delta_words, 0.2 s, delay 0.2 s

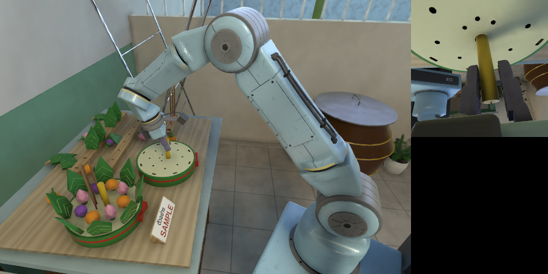R -119 445 600, 34 94 5, -13 0 99, 20. Base. Camera 547, 0 56 83, 100 -1 0

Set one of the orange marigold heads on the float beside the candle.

R left 1 down 1 tipaway 0 B500500500
